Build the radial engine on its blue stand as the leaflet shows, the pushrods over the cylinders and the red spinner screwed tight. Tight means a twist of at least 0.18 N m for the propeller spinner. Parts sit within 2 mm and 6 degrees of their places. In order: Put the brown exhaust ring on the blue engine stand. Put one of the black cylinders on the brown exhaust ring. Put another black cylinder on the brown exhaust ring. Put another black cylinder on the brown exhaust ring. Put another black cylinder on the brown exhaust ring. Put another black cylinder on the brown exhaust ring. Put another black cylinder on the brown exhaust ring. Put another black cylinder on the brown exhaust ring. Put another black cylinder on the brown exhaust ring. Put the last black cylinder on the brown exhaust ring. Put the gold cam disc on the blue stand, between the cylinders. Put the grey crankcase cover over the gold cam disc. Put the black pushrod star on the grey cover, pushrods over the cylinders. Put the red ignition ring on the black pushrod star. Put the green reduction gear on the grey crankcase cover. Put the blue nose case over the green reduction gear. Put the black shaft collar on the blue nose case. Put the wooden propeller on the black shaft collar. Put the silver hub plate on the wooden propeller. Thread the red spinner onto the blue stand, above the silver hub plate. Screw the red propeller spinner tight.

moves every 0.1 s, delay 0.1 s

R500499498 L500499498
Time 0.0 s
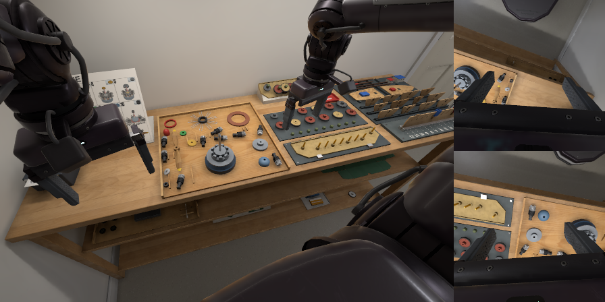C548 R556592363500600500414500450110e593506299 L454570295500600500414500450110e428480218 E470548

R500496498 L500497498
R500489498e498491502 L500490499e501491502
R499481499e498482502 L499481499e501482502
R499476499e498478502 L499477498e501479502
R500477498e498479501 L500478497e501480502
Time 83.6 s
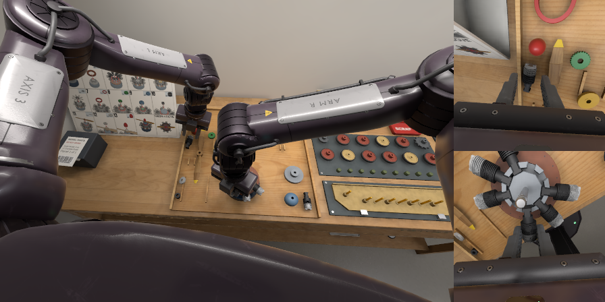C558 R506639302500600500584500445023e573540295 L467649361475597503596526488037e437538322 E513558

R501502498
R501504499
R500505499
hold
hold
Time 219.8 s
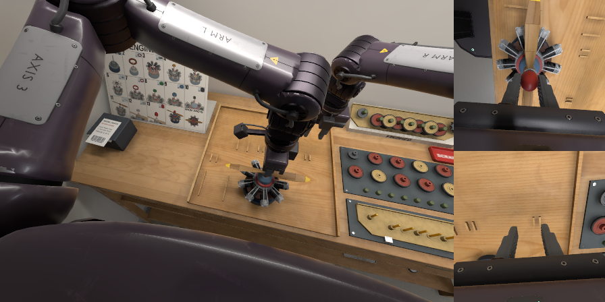C558 R574633348500600500598500478037e597532284 L530621311500600500522500597026e461525318 E513558

hold
L498499499500521500500
L498499499500543500500e504488495
L499499499500550500500
L499499500500550500500
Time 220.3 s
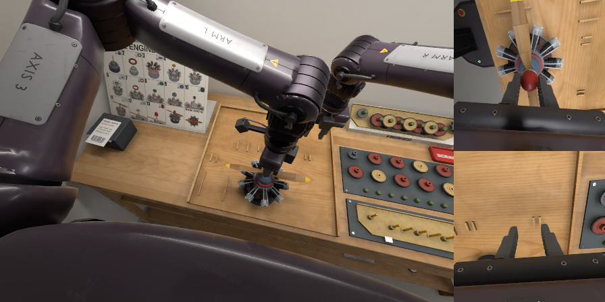C558 R574633348500600500598500478037e597532284 L530621311500600500560500580026e462521317 E513558

L499499500500549500500e505487493
L499499500501549500500
L499499500501550500500
L499499500500549500500e506486492
L499499500500549500500
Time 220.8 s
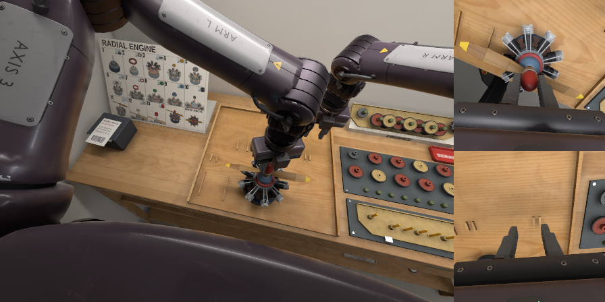C558 R574633348500600500598500478037e597532284 L530621311500600500600500497026e464513313 E513558

L499499500501550500500
L499499500501550499500
L499499500500550499500e508487489
L499499500500549500500
L500499500501549500500
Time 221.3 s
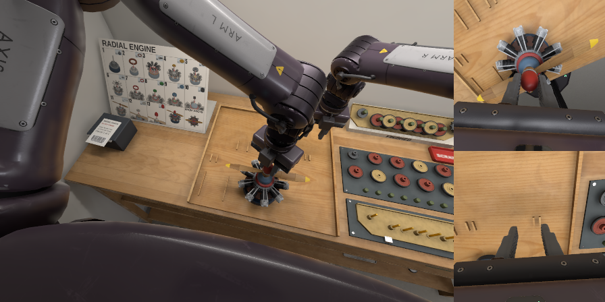C558 R574633348500600500598500478037e597532284 L529621311500600500555500417026e468506307 E513558

L500499499500550499500
L500499499500550499500
L500499499500550500500
L500499499500550500500e506495493
L500499499500549499500e501500499
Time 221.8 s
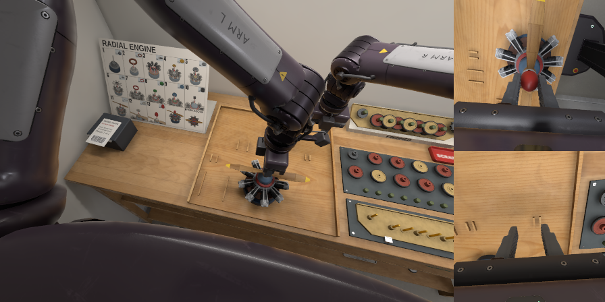C558 R574634348500600500598500478037e597532284 L530621311500600500464500407026e472501301 E513558

L500499499500549499500e500502501
L499499499500550500500e500502502
L499499499500550500500e500502502
L499499499500550499500e501500500
L499499499500546499500
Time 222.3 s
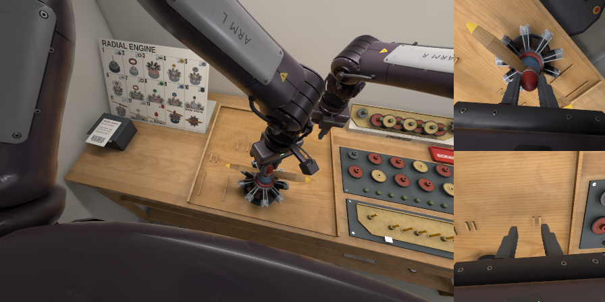C558 R574633348500600500598500478037e597532284 L529621311500600500403500475026e472500301 E513558

L499499499500528500500
L499499499500510500500
hold
hold
L499499499500500499510
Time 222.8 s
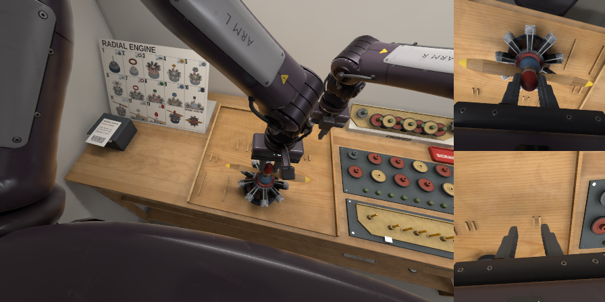C558 R574634348500600500598500478037e597532284 L529621311500600500401500511026e473499299 E513558

L499499499500500499509
hold
hold
hold
hold
L499500499500496500500
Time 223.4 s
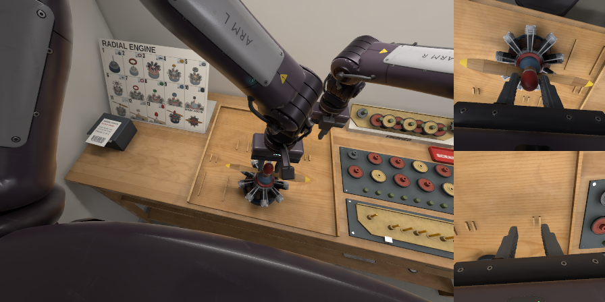C558 R574633348500600500598500478037e597532284 L530621311500600500401500511035e473499299 E513558

L499500499500477500500
L499499499500457500500
L498499500500448500500
L498500499500447500500
L499500498500447500500
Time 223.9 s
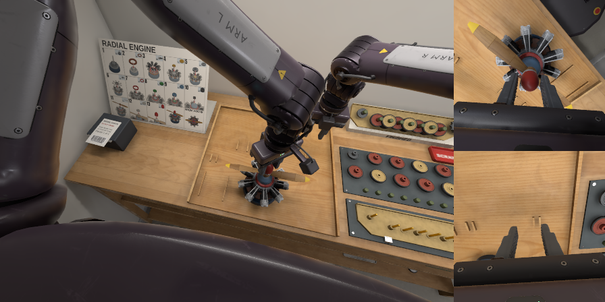C558 R574634348500600500598500478037e597532284 L530621311500600500420500440035e469504306 E513558

L499499499500447500500
L499499499500447500500
L499500499500447500500e495514510
L498500499500446500500
L499499499500447500500
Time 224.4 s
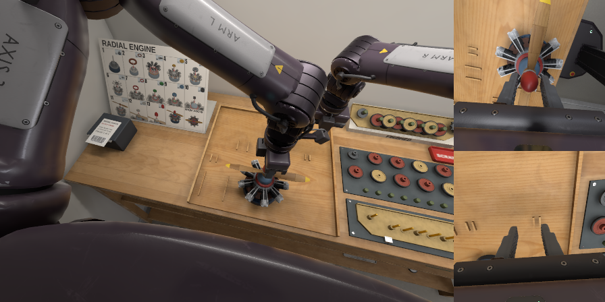C558 R574633348500600500598500478037e597532284 L529621311500600500511500401035e465512312 E513558

L499499499500447500500
L499499499500447500500
L499500499500447500500e497514507
L499500499500447500500
L499499499500447500500
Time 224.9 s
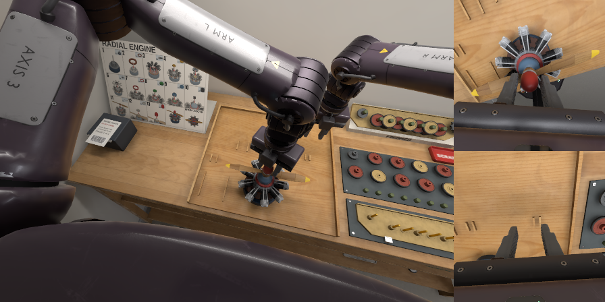C558 R574633348500600500598500478037e597532284 L530621311500600500586500448035e462519316 E513558

L499499499500447500500
L499500499500446500500e498513505
L499500499500446500500e501505501
L498499499500447500500e501501500
L499499498500447500500e500503501
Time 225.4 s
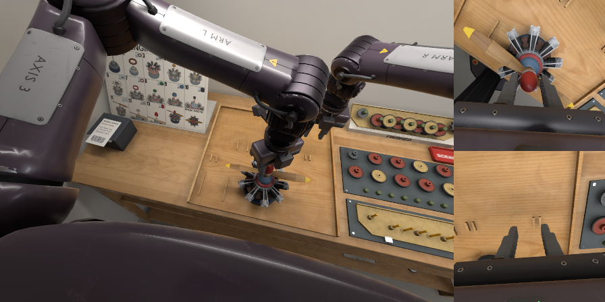C558 R574633348500600500598500478037e597532283 L530621311500600500583500555035e460525319 E513558

L499500499500447500500e502501500
L499500499500447500500e501501500
L499499499500447500500e502499499
L499499499499447500500
L499499499500447500500e501500500
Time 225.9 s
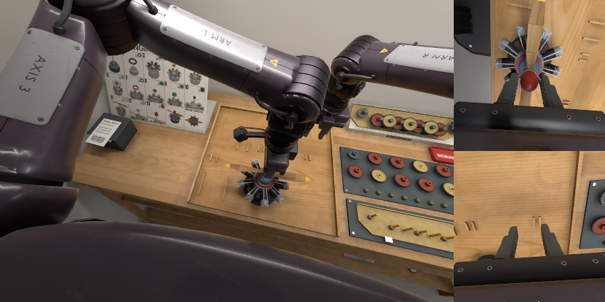C558 R574633348500600500598500478037e597532284 L530621311500600500496500600035e460526319 E513558

L498500499500450500500e500499500
L499499499500469500500
hold
L499499499500499500500
hold
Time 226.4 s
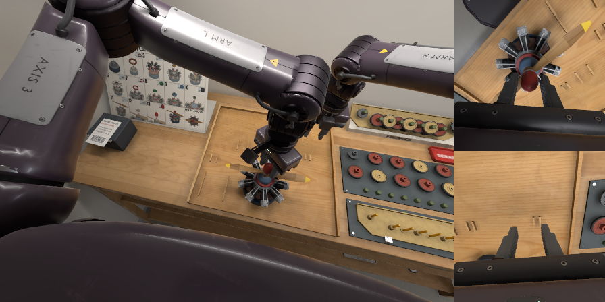C558 R574633348500600500598500478037e597532284 L530621311500600500450500587035e461526319 E513558

L499499499500500500477
hold
hold
hold
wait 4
L499500499500523499500
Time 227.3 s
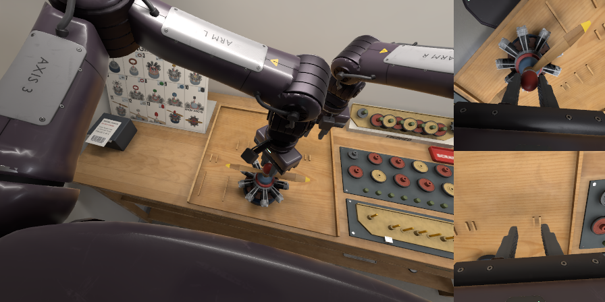C558 R574633348500600500598500478037e597532284 L530621311500600500450500587027e461526319 E513558

L499500499500546499500e501488496
L499500499500553500500
L499500499500553500500
L499500499500553500500e504487494
L499500499500553500500
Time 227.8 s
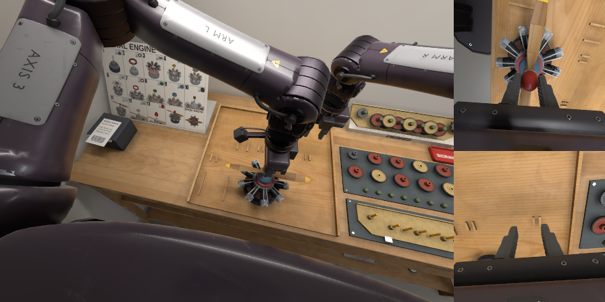C558 R574633348500600500598500478037e597532284 L530621311500600500533500594027e463519316 E513558

L499500499500553500500e505485492
L499500499500553500500
L499500499500553500500
L499500499500553500500e506487491
L499500500500553500500
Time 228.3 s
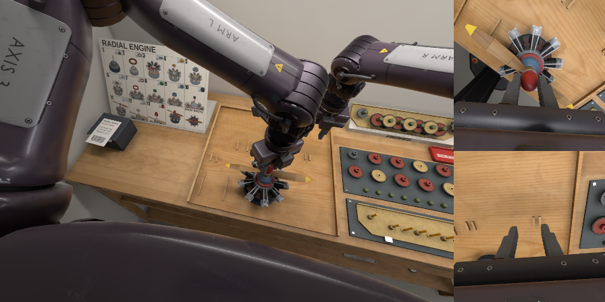C558 R574633348500600500598500478037e597532284 L530621311500600500598500521026e466511311 E513558

L499500500500554500500
L499500500500554500500e509486488
L499500500500553500500
L499500499500553500500
L499500499501553500500
